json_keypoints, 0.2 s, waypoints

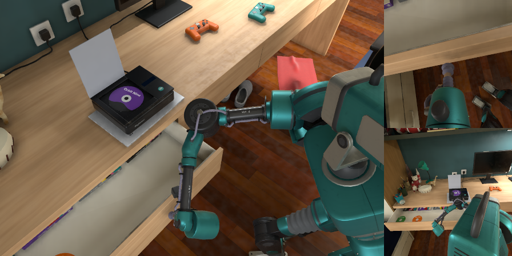R 461 -71 81, 46 -48 -75, -71 -70 1, 40. Camera 438 323 1026, -5 -61 -79, -100 6 2
{"arm": {"points": [405.0, -14.1, 170.4, 482.1, -50.2, 80.8, 439.4, -92.4, 81.1]}}

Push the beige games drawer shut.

{"arm": {"points": [413.2, -23.4, 165.8, 490.8, -59.4, 76.5, 448.2, -101.6, 76.6]}}
